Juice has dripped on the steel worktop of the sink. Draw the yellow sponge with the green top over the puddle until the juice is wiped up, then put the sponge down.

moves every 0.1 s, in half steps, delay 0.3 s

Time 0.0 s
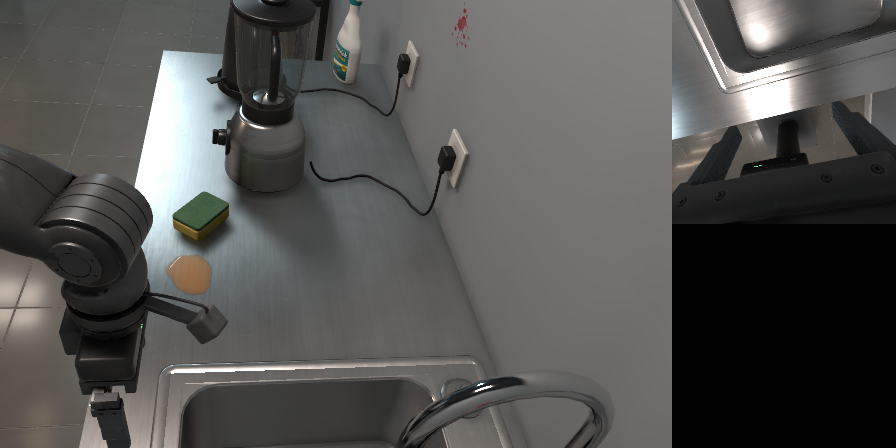C542 R462643335500600500513500401110e363565344

hold
R499502516500498500500
R499506536500492500500
R498512567500484500500
R499516591500480500500
R498518610500476500500
R498520614500476500500
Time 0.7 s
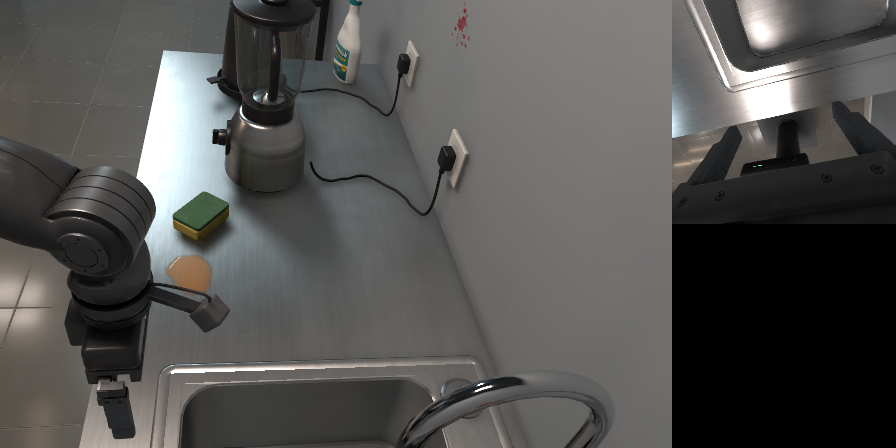C542 R461644341500600500518500402110e363565346

R497522615500474500500
R497522615502474499500
R497522615502476499500
R497522615500476500500
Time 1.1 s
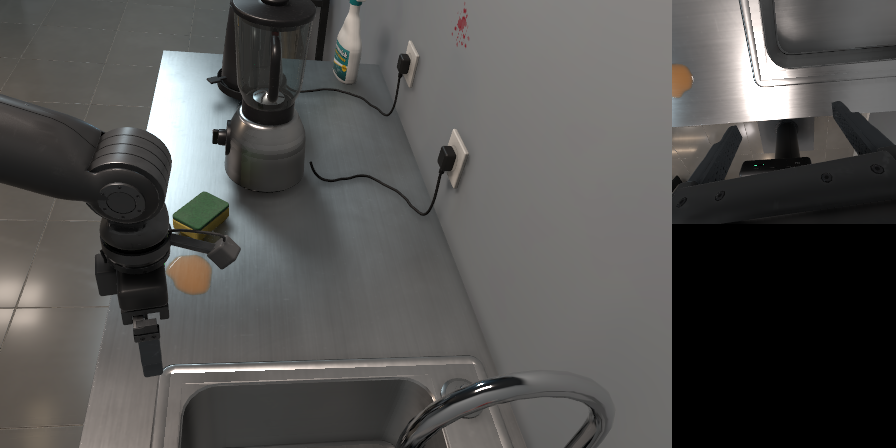C542 R461648364499600500534500406110e365565349

R497524615500476500500
R497524612502474499500
R497526612502474499500
R498524614500476500500
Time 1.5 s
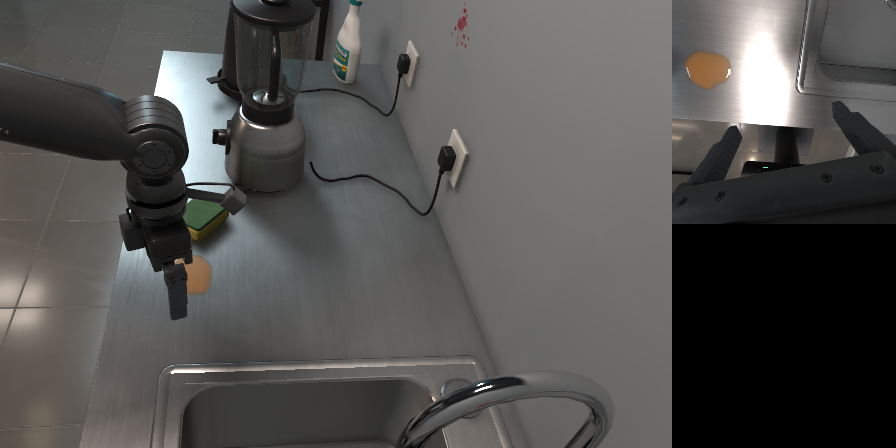C542 R460653387500600500550500413110e369567354

R497526612500476500500
R497526612500476500500
R497528612502476499500
R497528615500476500500
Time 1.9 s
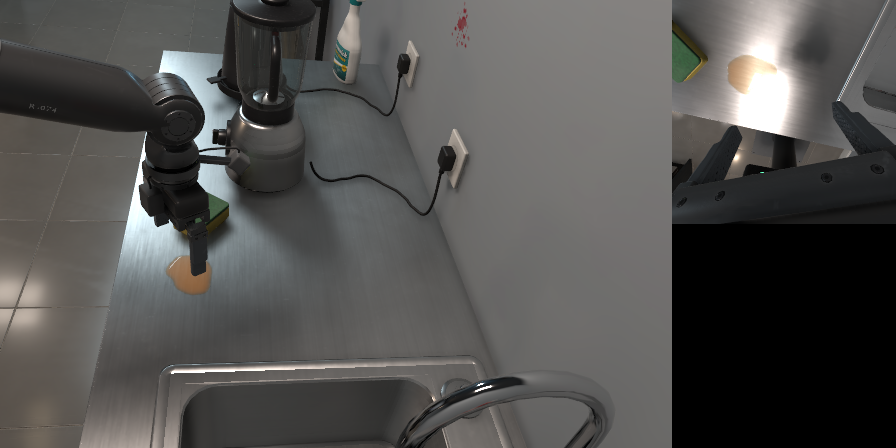C542 R460658410500600500564500424110e377571361

R497528612500474500500
R497528612500474500500
R497528605502476499500
R496528598502480499500
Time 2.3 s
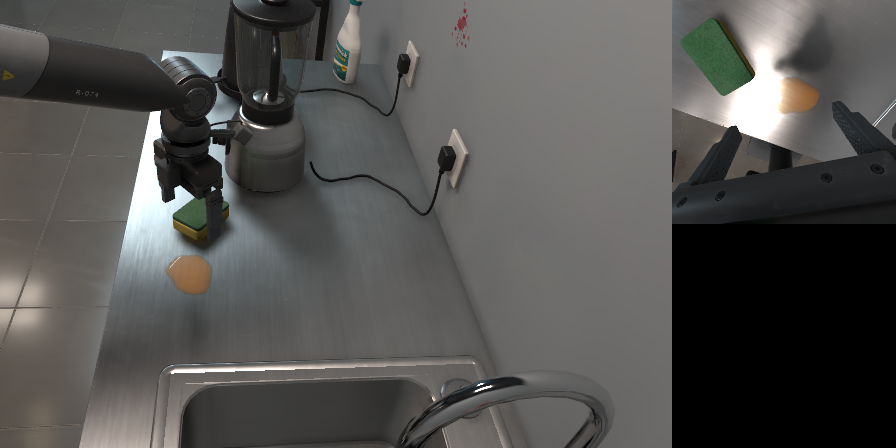C542 R459664433500600499577500436110e385577371

R499522578502484499500
R499516556501488502500
R500508530500492500500
hold
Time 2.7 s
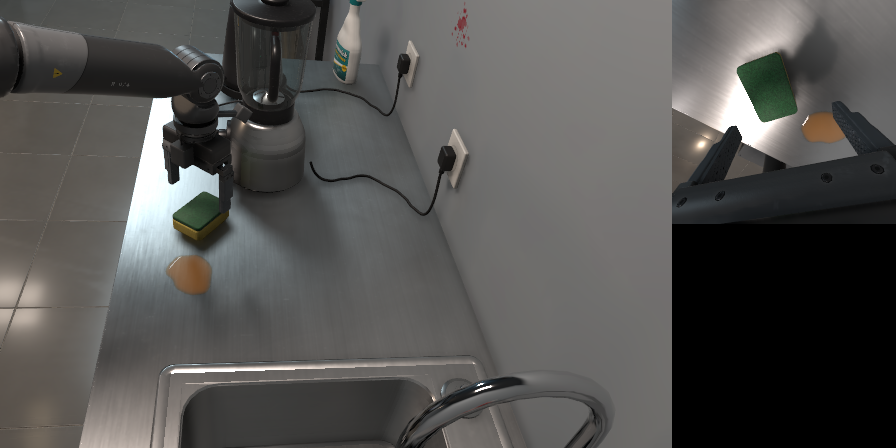C542 R459669451500600500585500447110e391583379

R500500503502500499500
hold
hold
R500514497500500500495
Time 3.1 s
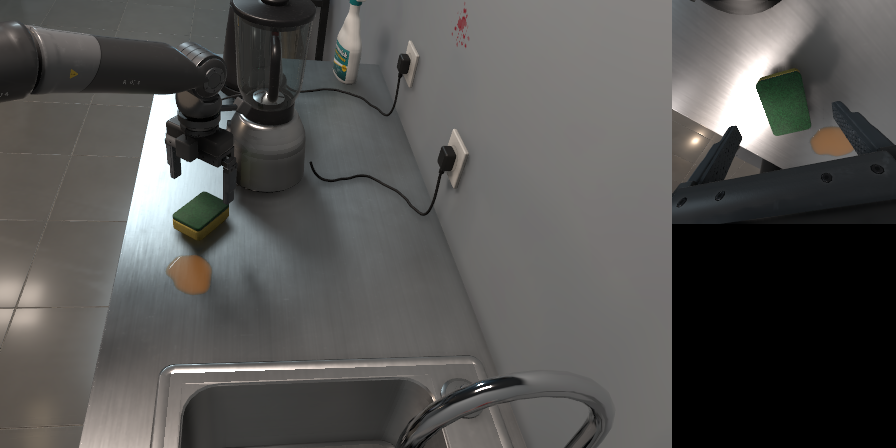C542 R459671456500600500587500451110e394587384

R502532496500500500485
R502552496
R502558496500500500480
R500554497
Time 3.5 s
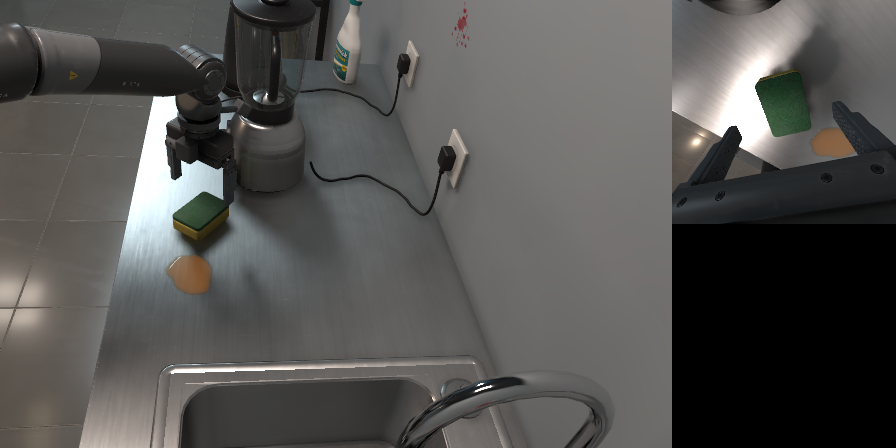C542 R459674456500600500587500451110e394587384

R499542498
R498530501
R500522500
R500512500
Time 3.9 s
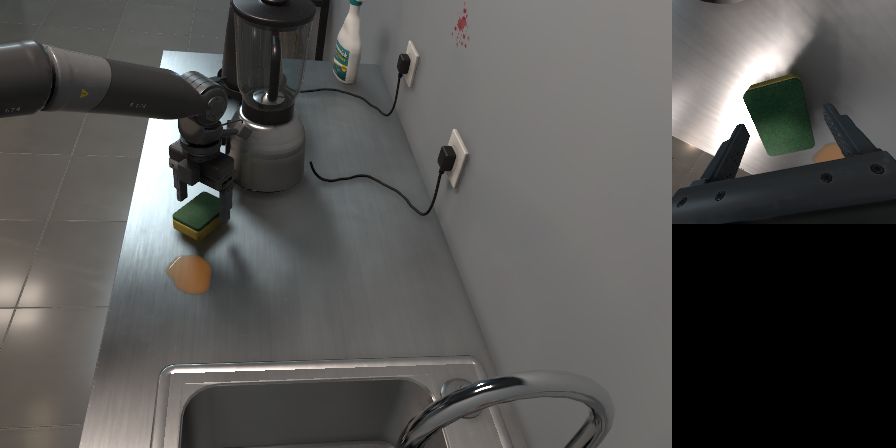C542 R459683455500600500587500451090e396589385

hold
R500500500
R500500500500500500461
hold
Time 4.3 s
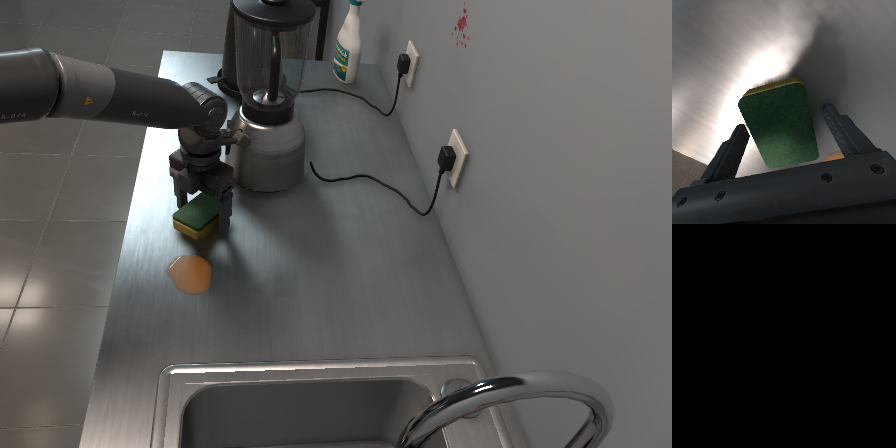C542 R459687455500600500587500451090e397590385

hold
hold
hold
hold
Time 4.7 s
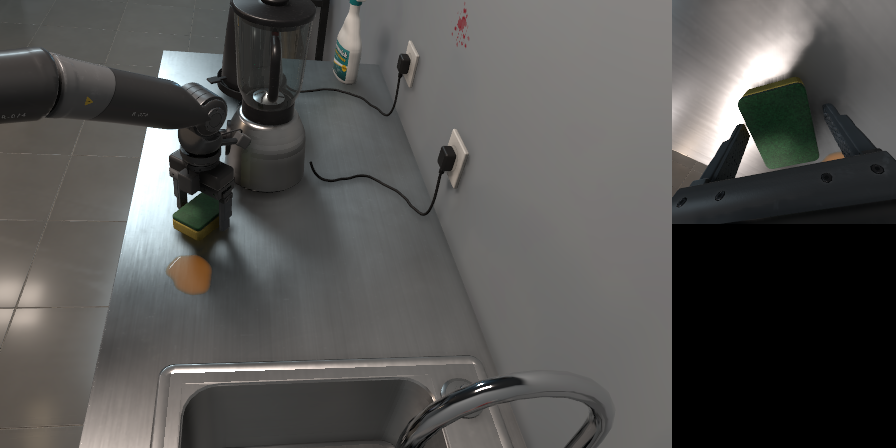C542 R459687455500600500587500451084e397590385

hold
hold
hold
hold
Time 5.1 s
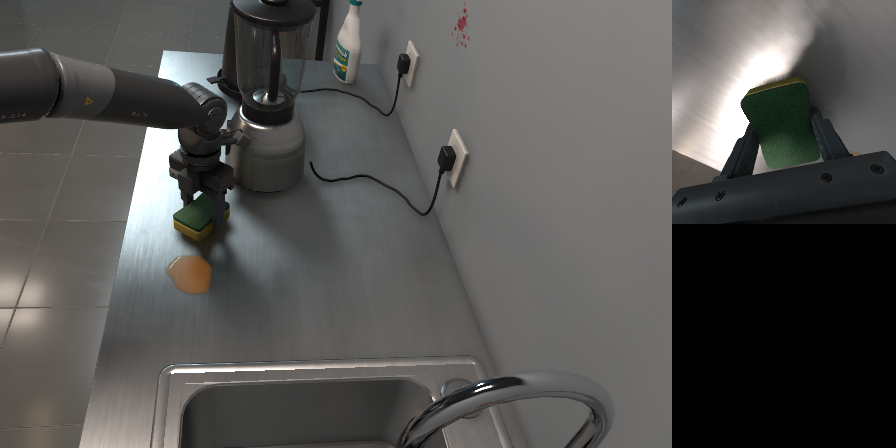C542 R459687455500600500587500451053e397590385

R493486488500502500500
R487474472500508500500
R475472451500516500500
R466484438500524500500
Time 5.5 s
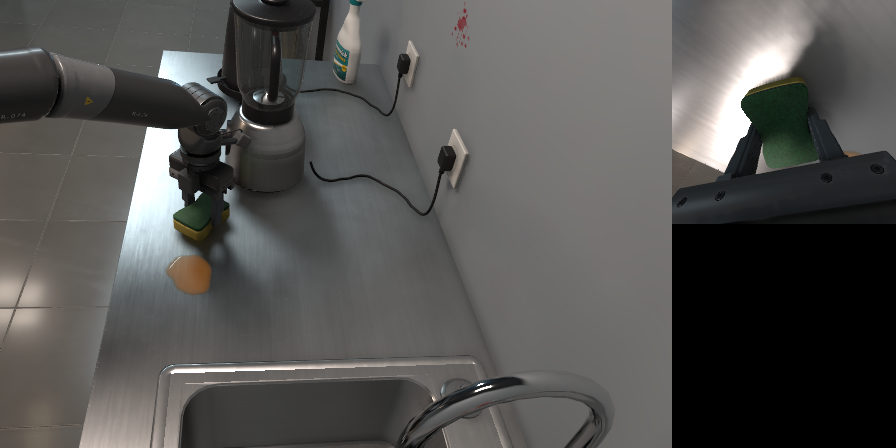C542 R459687455500600500587500450053e397590385

R463494431500526500500
R465502434500526500500
R473506448500520500500
R481504464500514500500
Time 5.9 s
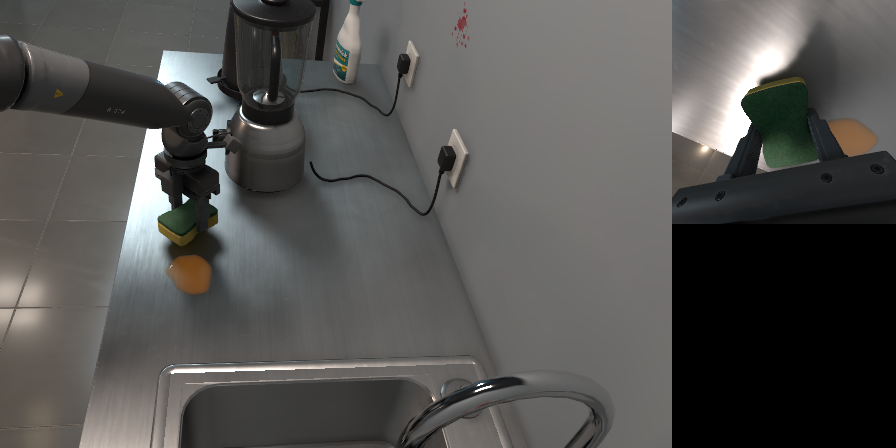C542 R453683443500600500579500438053e389581378

R491502482
hold
hold
hold
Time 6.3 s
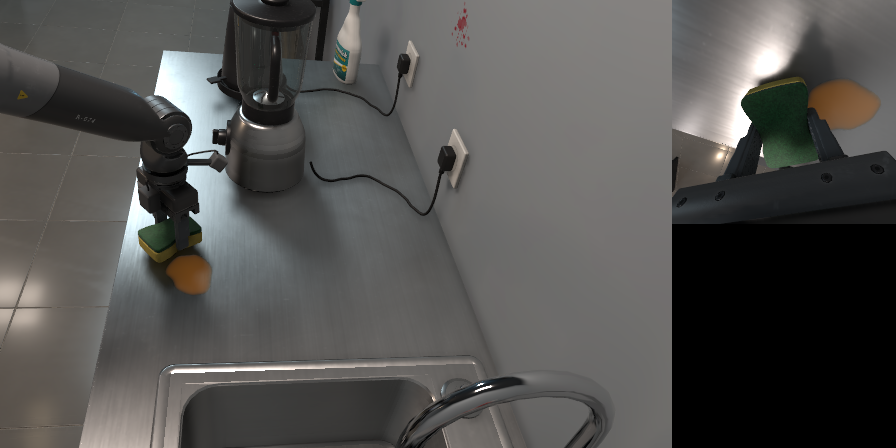C542 R448684435501600500572500430053e384577374

R500516500
R503528498
R518526481
R538512464
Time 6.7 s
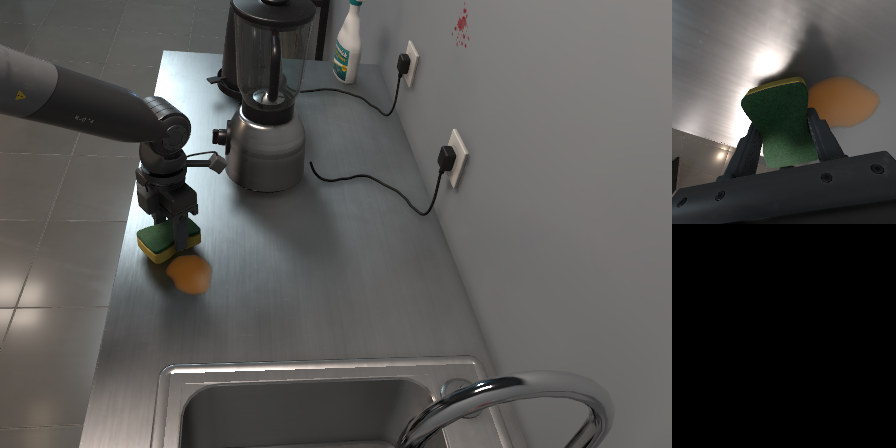C542 R449685435500600500572500430053e385577374

R550506450
R551504449
R551502449
R551502449
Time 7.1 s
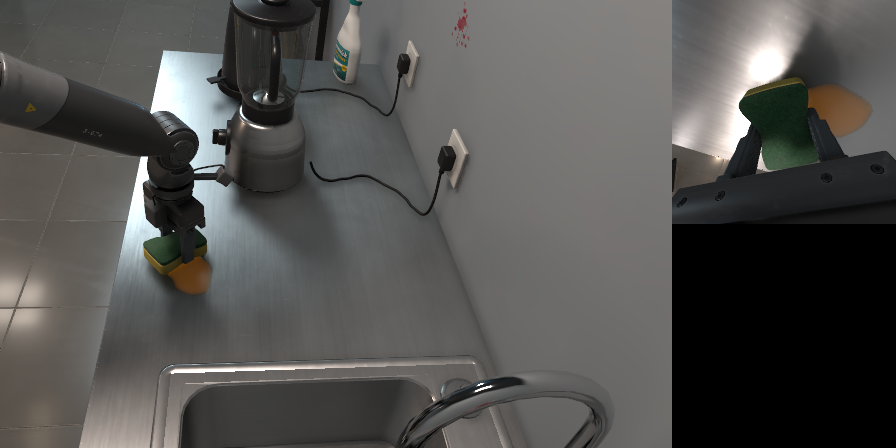C542 R454688430500600500572500430053e388579372

R553502447
R549504448
R530504450
R507502460
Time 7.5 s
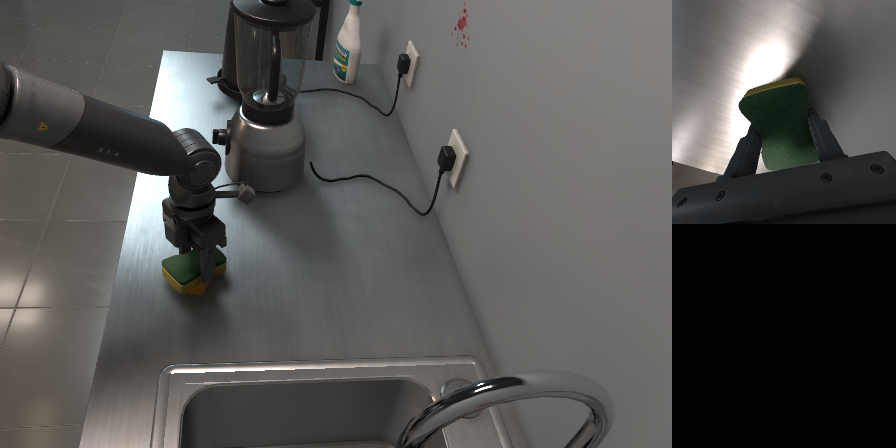C542 R465688420500600501572500430053e392581369

R480502487
R460502523
R448502544498500501500
R446502551
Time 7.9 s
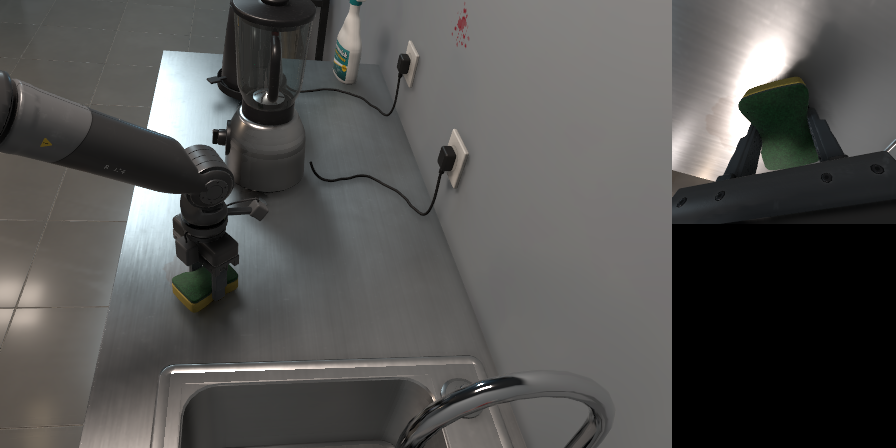C542 R467688413500600501572500430053e392580366

R446502551
R447502553
R450500553
R458494557500498500500
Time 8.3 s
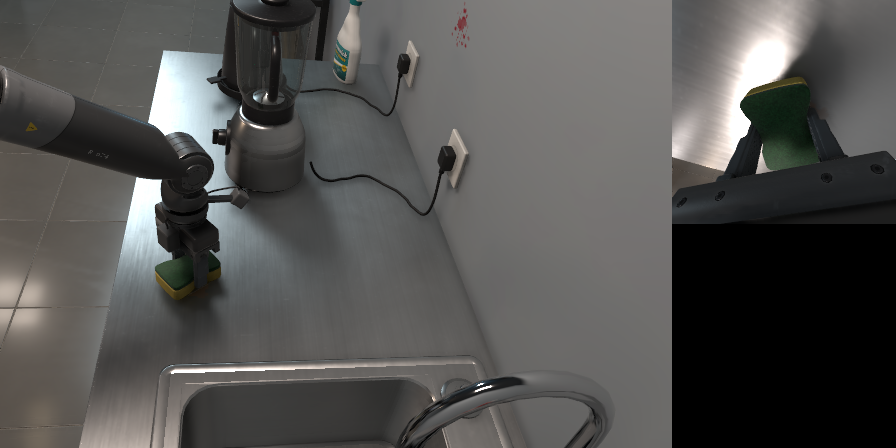C542 R457688422500600500572500430053e388578369

R483480563500492500500
R510468570500486500500
R531470574501480502500
R532482576501476502500
